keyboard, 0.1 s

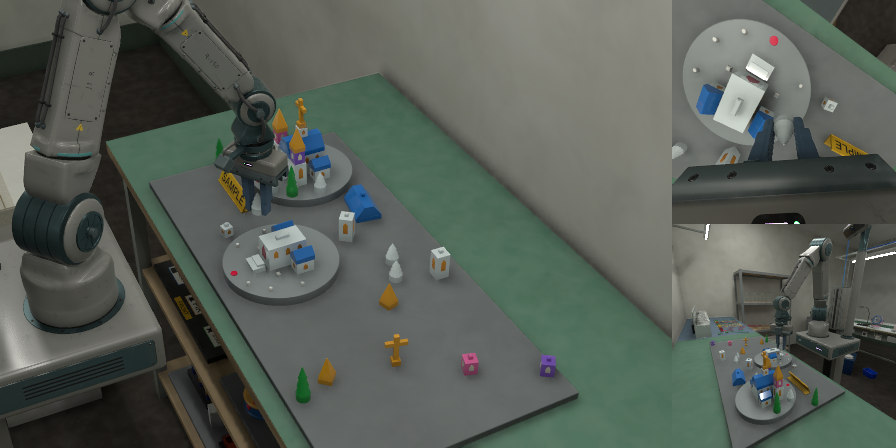R -146 1110 1509, 0 100 1, -88 0 47, 23. Base. Camera 2052, 0 61 79, 100 0 0

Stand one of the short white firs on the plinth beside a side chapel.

> d13 s19 e1 x23
